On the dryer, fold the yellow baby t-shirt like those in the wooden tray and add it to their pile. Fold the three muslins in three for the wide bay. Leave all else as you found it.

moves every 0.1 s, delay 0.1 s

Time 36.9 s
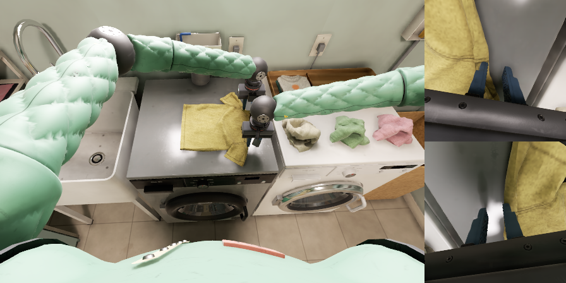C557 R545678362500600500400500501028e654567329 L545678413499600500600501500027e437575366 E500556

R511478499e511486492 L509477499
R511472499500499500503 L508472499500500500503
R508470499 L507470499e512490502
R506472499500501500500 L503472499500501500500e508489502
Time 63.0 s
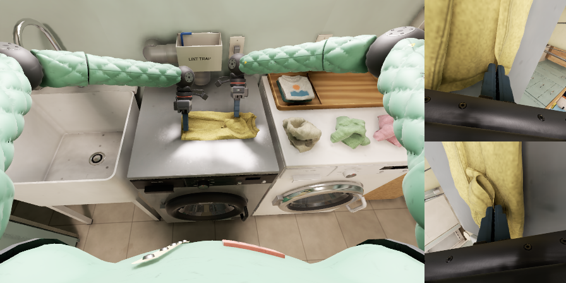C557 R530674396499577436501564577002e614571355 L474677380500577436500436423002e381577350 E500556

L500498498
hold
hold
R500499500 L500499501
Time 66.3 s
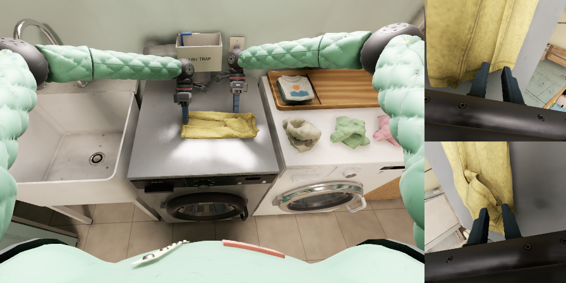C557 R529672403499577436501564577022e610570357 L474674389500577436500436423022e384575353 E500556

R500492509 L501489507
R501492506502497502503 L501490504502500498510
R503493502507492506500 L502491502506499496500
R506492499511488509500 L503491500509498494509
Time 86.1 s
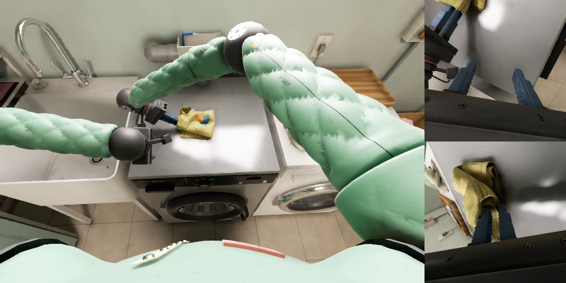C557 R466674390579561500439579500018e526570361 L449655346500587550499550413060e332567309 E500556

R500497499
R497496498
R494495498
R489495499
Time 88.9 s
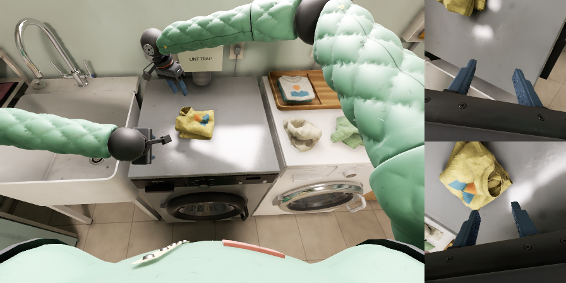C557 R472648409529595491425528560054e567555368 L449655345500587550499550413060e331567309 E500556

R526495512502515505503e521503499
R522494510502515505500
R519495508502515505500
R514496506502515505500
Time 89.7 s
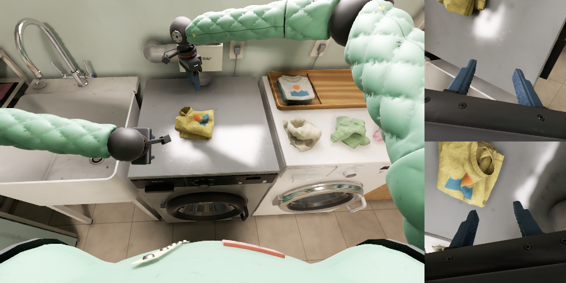C557 R485646415512598488452517586057e587555366 L449655345500587550499550413060e331567308 E500556

R500499499500500500500
hold
hold
hold
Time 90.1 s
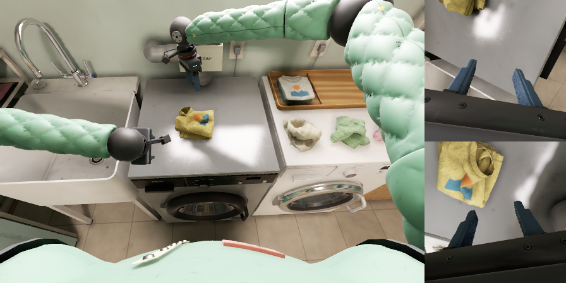C557 R485646416512598488452517586060e587555366 L449655345500587550499550413060e331567308 E500556

R501499498500504505496 L502499500498500499500e499494501
R499501497500508510492 L502500502495500497500e499491500
R500503497500509512500 L503501507493501496500
R499505495500509512496 L503502511493501496500
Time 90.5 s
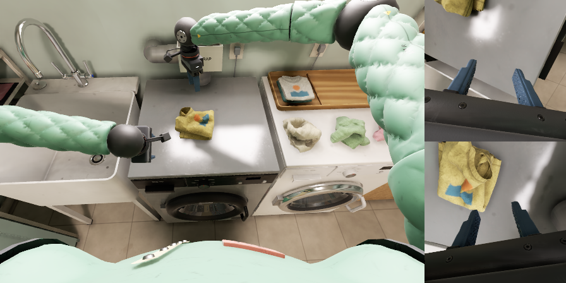C557 R484647415501599487458512590052e593559364 L449656347503589545500545410060e330564308 E500556

R499505495500510512500 L502502517493501496500
R499508494500510512497 L503503520493501497500
R499508495500509512500 L503504523493501497500
R500509494500509512496 L504504524493501497500
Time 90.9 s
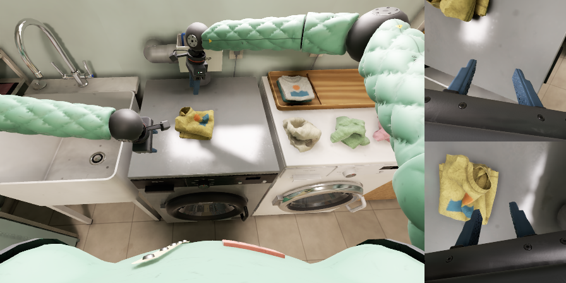C557 R483650413484598488468506594045e600564362 L450658354508593536501536407060e330562309 E500556

R500509494500510512500 L503503526493501496500
R500508494500510512496 L503503527493501496500e509494513
R499508494500509512500 L503504528493501497500e510493516
R500507494500509512496 L504504527493501497500e513495518
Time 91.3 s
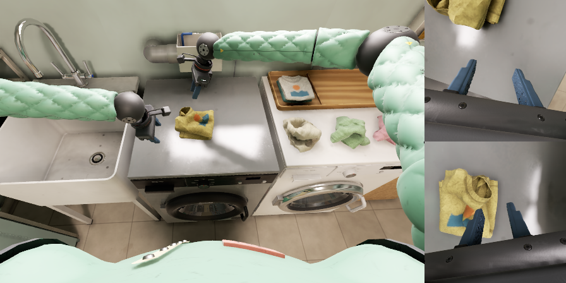C557 R483654411467594492481502598037e609572358 L451660365513596526502526403060e332560312 E500556

R500506496500510513500 L504504527493501496500
R500504496500510513497 L503503526493501496500
R499502497500509512500 L503503523493501497500
R498500498500509511500 L503502522493501497500
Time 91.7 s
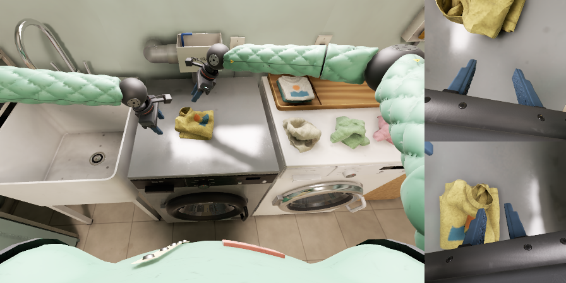C557 R482658410448585498496500600030e619582351 L452662378519597514501514401060e337558319 E500556

R500499499500505507500 L503502517493501497500
R501498499500502503500 L503502513493501496500
L502501508493501496500
L501499505494501497500e508503509
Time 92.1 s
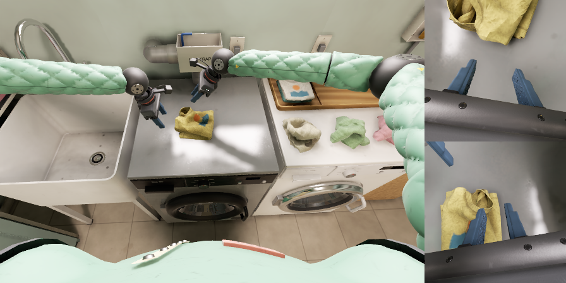C557 R482658410443582501501500600030e622584349 L452664384524597504500504400060e340559322 E500556

L502498502e508501509
L502498500499500500500
R501498499
hold
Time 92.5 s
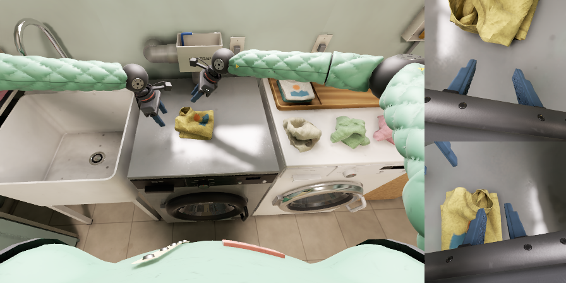C557 R482657410443582501501500600030e622584349 L453663385526597500499500400060e341558323 E500556

hold
hold
R500499498
hold
hold
R501499499
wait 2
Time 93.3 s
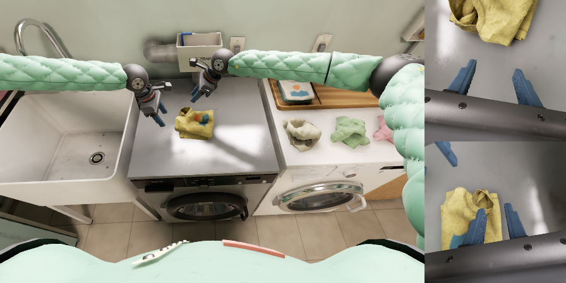C557 R482658410443582501501500600030e622584349 L453664385526597500499500400060e341559323 E500556

R505498499 L503498501499500500490
R510497499 L505498504498500501481
R517497499 L509498508497500502500
R522497499e510500495 L513498513497501503475
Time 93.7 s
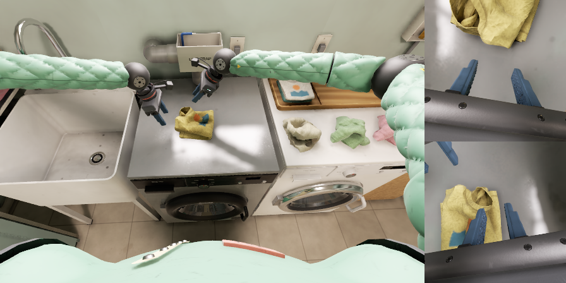C557 R484657410443582501501500600030e623584349 L454663387525597498499498400045e342559324 E500556

R527498499e513500493 L516497516497501503500
R528497499e514501492 L518497518498500502490
R527497498e514502491 L518497518498500502500
R524496498e512502492 L518497519497500502490
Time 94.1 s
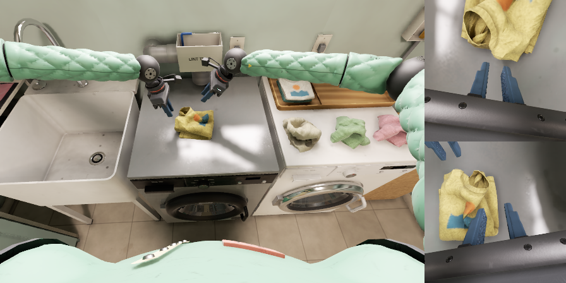C557 R494657410443582501501500600030e630582345 L460663394522597494499494400021e349558332 E500556

R518497499e506504495 L516497517497500502500
R513498499e503504497 L515498515498500502489
R507499499e498504500 L513498510498501502500
L510498506498501502500
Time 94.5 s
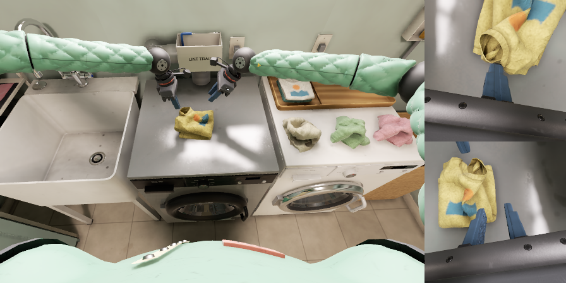C557 R501656410443582501501500600030e636582341 L467663401518598490498490401000e360559341 E500556

L507501502
L504504500
L503509499
L503513499
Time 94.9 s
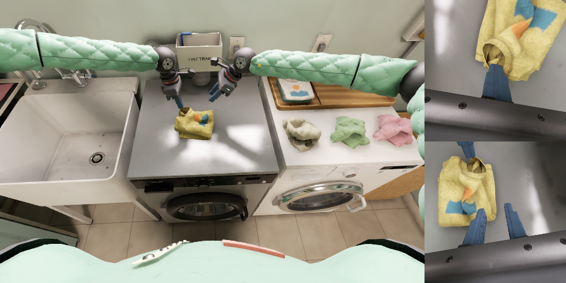C557 R501657410443582501501500600030e636582341 L469664402517598488498489401000e362559343 E500556

L503516499
L503517499e512512507
L503517499
L502515499
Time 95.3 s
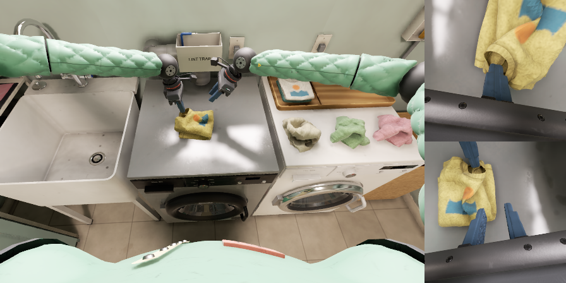C557 R501657410443582501501500600030e636582341 L470671402517598489498489401000e365563344 E500556

R500498498 L501511498
L501507499
hold
hold
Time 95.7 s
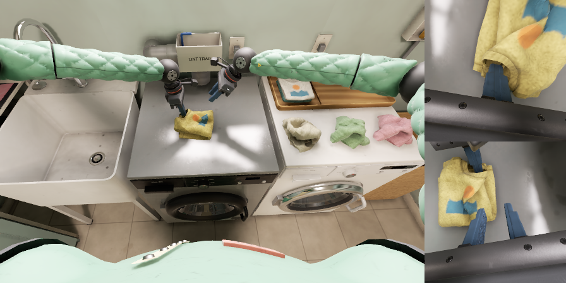C557 R501656409443582501501500600030e636582341 L471676402517598488498489401000e366566345 E500556

hold
hold
hold
hold
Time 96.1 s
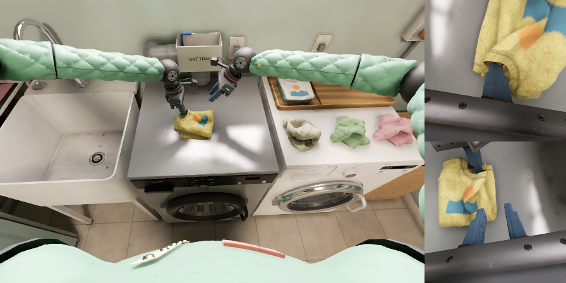C557 R501656409443582501501500600030e636582341 L471676402517598489498489401000e366566344 E500556

L499498499
hold
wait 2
L501499497500500501510
L501499496500500501516
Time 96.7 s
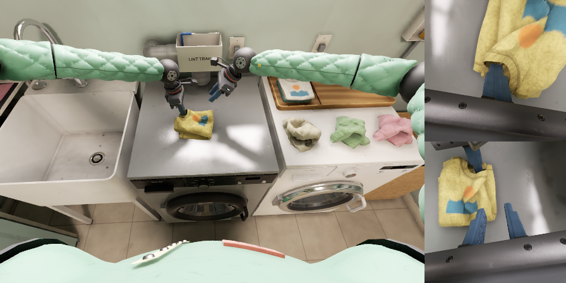C557 R501656409443582501501500600030e636582341 L471676402517598489498489401000e366566344 E500556

L500498495500500500500
L499498495500500500508
L500498494
L501498494500500500508
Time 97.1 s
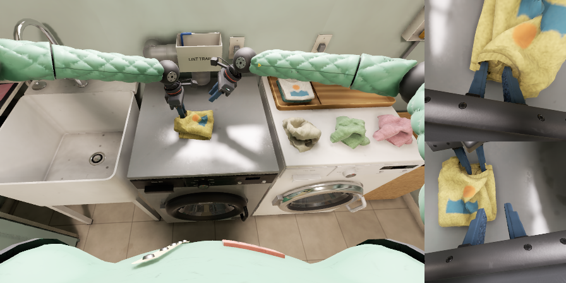C557 R501656409443582501501500600030e636582341 L471676400517598488498489401024e366566344 E500556

L500498494
L500498494500500500508
L500498494
L500498494500500500508
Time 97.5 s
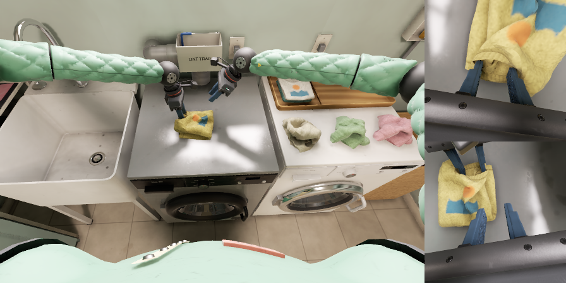C557 R501656410443582501501500600030e636582341 L471676398517598488498489401040e365566343 E500556

L500498494
L500498494500500500508e506501504
L500498494
L501497495
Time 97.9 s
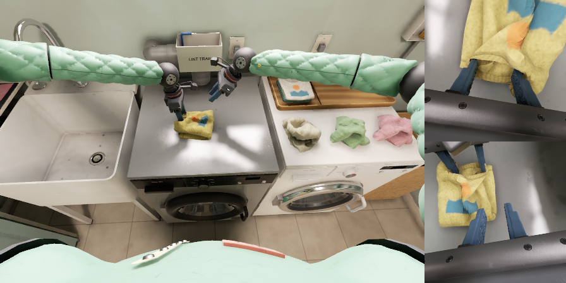C557 R501657410443582501501500600030e636582341 L471676396517598488498488401056e364565343 E500556

L500498496
hold
hold
hold
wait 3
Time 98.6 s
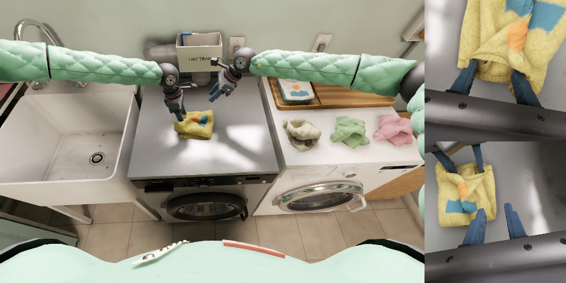C557 R501657410443582501501500600030e636582341 L470675395517598488498488401056e364565343 E500556

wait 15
L501498497500500500508
L501498495500500500516
L500498494
L500498494500500500508
L500498494
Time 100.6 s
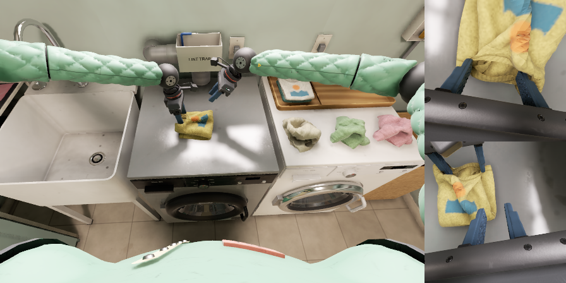C557 R501657410443582501501500600030e636582341 L470675394517598488498488401080e363564342 E500556

L500498494500500500506
L500498494
L501498495
hold
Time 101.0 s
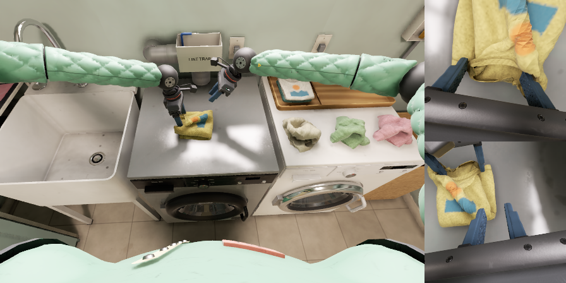C557 R501657410443582501501500600030e636582341 L470675392517598488498488401086e362564342 E500556

hold
L500499499
hold
L500499499500500500492
L500497499
L500496499500500500490
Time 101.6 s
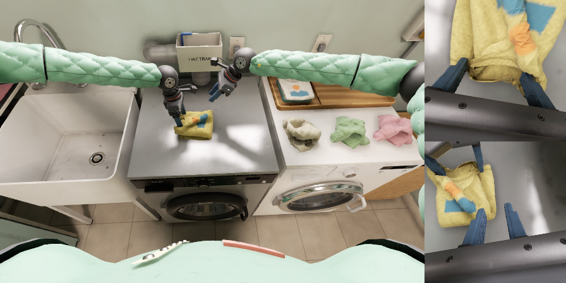C557 R501657410443582501501500600030e636582341 L470675392517598488498488401086e362564342 E500556

L501495500500500500490
L501494501500500500490
L501492501
R500498499500500500510 L499492500501500500503
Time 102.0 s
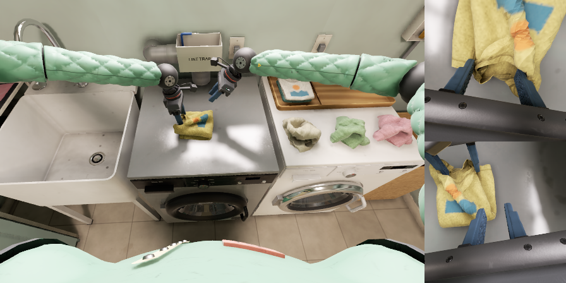C557 R501657410443582501501500600030e636582341 L470673392517598488498488401066e362564342 E500556

R498498499 L497491498502500499500
R495498500500500500520 L493489496503499498504
R490499501 L486487493503499498500
R486499501500500500530 L480486490503500498503e482495486
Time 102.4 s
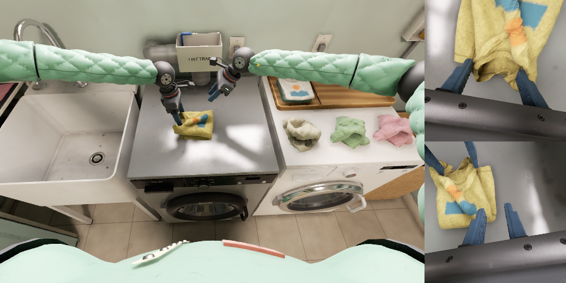C557 R500656410443582500501500600030e635582342 L468670392519598491499491400072e359562340 E500556

R484499502 L476486488503500498500e479493483
R483498502500500500540 L475485488503499497503e477493480
R484498502 L476486489503499497500e479497480
R486498502501500500511 L479488490503500498503
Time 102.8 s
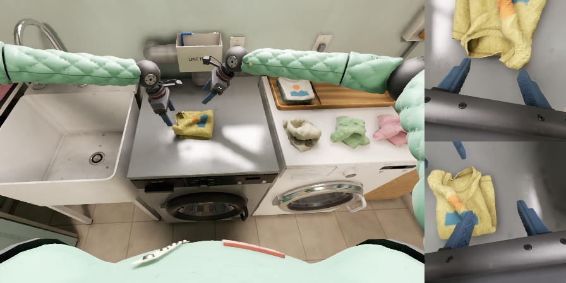C557 R492657411443582500501500600070e629583346 L458664387523597496499496400078e346558329 E500556

R490499502 L485490492503500498500
R493498500 L491492494503500498500
R498499500 L496495497
L499498498501500500500
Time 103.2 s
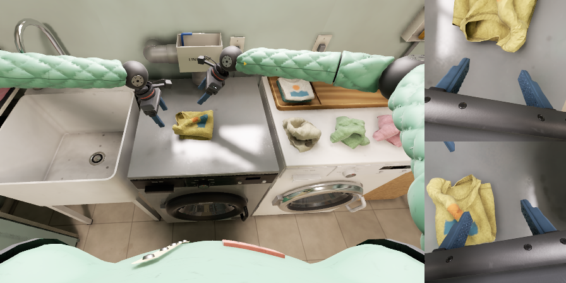C557 R489657412443582501501500600080e627583347 L453661385526597500499500400081e341557323 E500556

hold
hold
R499498498500500500490 L502499500505499502490
R497498497500500500480 L503499499511498503480
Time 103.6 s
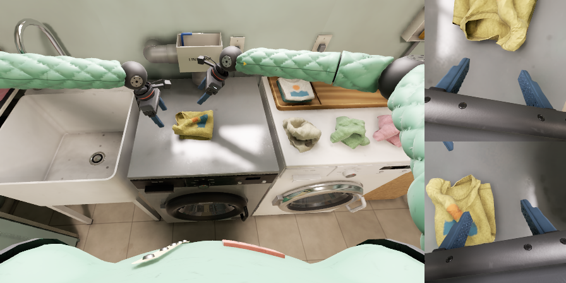C557 R489657412443582501501500600080e626583347 L452661385525597501500501400081e340557322 E500556

R495498496 L505499497514498504500
R493498496500500500470 L507499495514499504482
R491498496 L510500493513499505500
R489499496500500500464 L512500492513498505490e508506509
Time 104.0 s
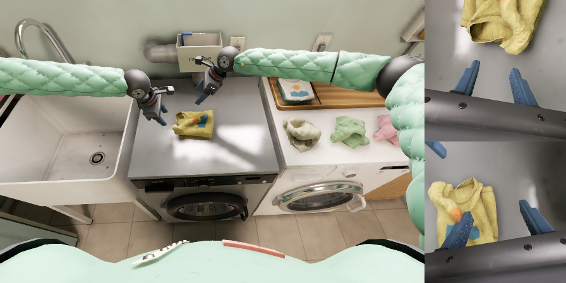C557 R486657412443582501501500600054e624583348 L455662384519596522501522402050e340558322 E500556

R489499495 L514501491514498505500
R490498494500500500493 L514500491514498504490
R490499493498500496500 L514501489513498504500
R489500490496499492494 L514500489514498504490
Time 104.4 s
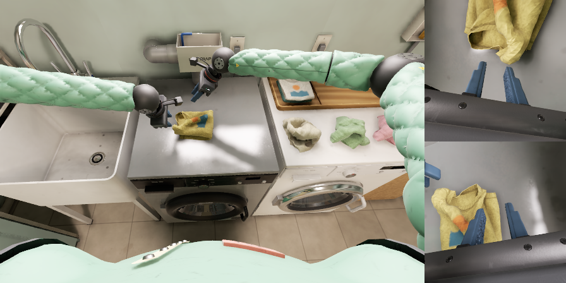C557 R481657409444583500501501600033e620583350 L460662381512591540502540409030e342563324 E500556

R487502488495498489500 L514501490514498504500
R487504487495498489493 L513501491514499505490
R487505485495498489500 L511501493513499505500e516516513
R487505484495499489493e466491514 L510501494514498505490e515516513
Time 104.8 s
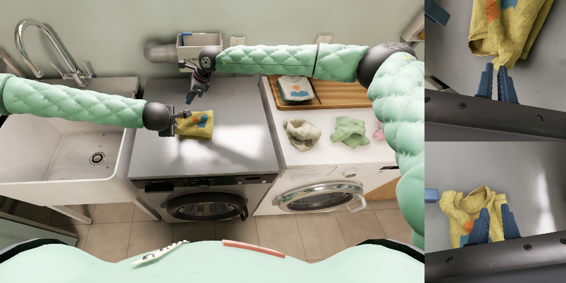C557 R475659405458590492499509600020e610579356 L465663377506581558501558418010e347570328 E500556

R487506483496499489500e466492513 L508500496514498504500
R488505484496498489495 L505502497512498504500
R489506485495498489500 L503505499508499503500
R491507487495499489494 L502509499
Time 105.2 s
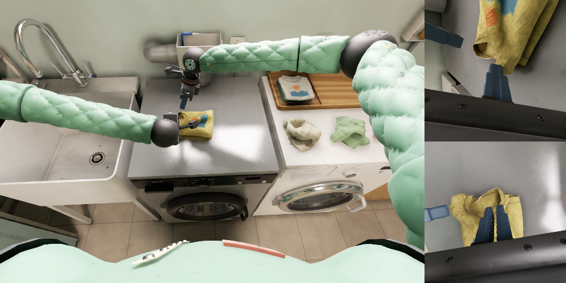C557 R470662398473595484498516599006e598575361 L467665376500571570499570429000e352576331 E500556

R495508490495498489500 L502512499
R498507494495498490500 L502515499
R500509496497499493500 L502517499
R501511498 L502516499e505509502
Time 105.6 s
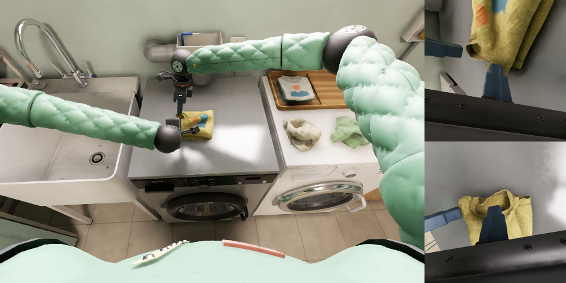C557 R468666396486597478499522597000e588574363 L468671376500571571499571429000e354581331 E500556

R502513498 L502512498e505505503
R502514499 L501508498
R501515499
R500514499
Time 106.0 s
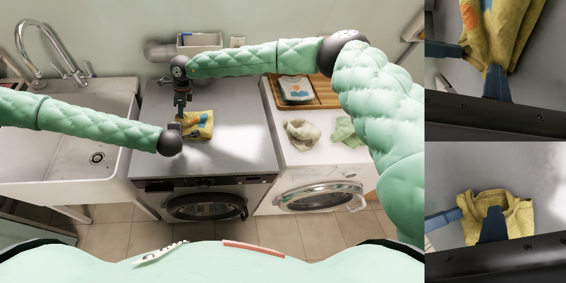C557 R468672396487597478499522597000e586578363 L468675376500571571499571429000e355583331 E500556

R501510499
R501506499
R501502499
hold
